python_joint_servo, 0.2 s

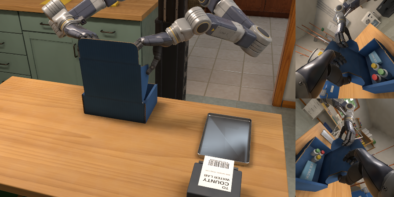R joints 48 65 -60 86 97 -65 -59, 569 -124 194, 39 29 -87, 16 91 38, 52, tips 14 13 124, 21 79 125, 4 82 125, -12 79 122, -27 80 110. L joints 41 68 -65 89 91 -55 -47, 570 48 195, 39 -29 -87, -16 91 -38, 48, tips 13 -14 124, 21 -77 125, 4 -78 125, -13 -74 122, -28 -76 109. Torso joints 598. Base. Camera 1502 367 644, -83 -26 -50, -29 96 -1
right.servo_j([0.835, 1.126, -1.039, 1.507, 1.687, -1.132, -1.023])
right.gripper.move(0.052)
right.move_thumb(0.014, 0.013, 0.124)
right.move_index(0.021, 0.079, 0.125)
right.move_middle(0.004, 0.082, 0.125)
right.move_ring(-0.012, 0.079, 0.122)
right.move_little(-0.027, 0.080, 0.110)
left.servo_j([0.707, 1.185, -1.142, 1.552, 1.590, -0.958, -0.828])
left.gripper.move(0.048)
left.move_thumb(0.013, -0.014, 0.124)
left.move_index(0.021, -0.077, 0.125)
left.move_middle(0.004, -0.078, 0.125)
left.move_ring(-0.013, -0.074, 0.122)
left.move_little(-0.028, -0.076, 0.109)
torso.move(0.598)
base.move(0.000, 0.000, 0.000)

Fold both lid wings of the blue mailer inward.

right.servo_j([0.812, 1.136, -1.050, 1.524, 1.663, -1.122, -0.982])
right.gripper.move(0.045)
right.move_thumb(0.015, 0.010, 0.124)
right.move_index(0.021, 0.084, 0.125)
right.move_middle(0.004, 0.083, 0.125)
right.move_ring(-0.012, 0.084, 0.122)
right.move_little(-0.027, 0.086, 0.109)
left.servo_j([0.674, 1.198, -1.150, 1.551, 1.569, -0.953, -0.791])
left.gripper.move(0.047)
left.move_thumb(0.015, -0.016, 0.124)
left.move_index(0.021, -0.078, 0.125)
